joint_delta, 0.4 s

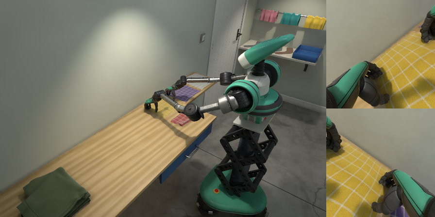R joints 67 -2 -61 41 29 -56 45, 675 21 879, 0 8 -100, 100 1 0, 57, tips 15 11 124, 21 83 126, 4 83 126, -13 83 121, -28 85 109. L joints 59 27 -48 55 48 -53 13, 685 231 877, -1 -7 -100, -100 9 1, 57, tips 15 -11 124, 21 -83 126, 4 -83 126, -13 -83 122, -27 -85 109. Torso joints 304. Base. Camera -337 1403 1924, 51 -65 -56, -78 -62 1

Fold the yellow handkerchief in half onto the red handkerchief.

R500494500487499508497499t500500500i500499500m500499500r500499500l500500500 L500498500495500503497499t500500500i500500500m500500499r500500500l500500500 B500500500
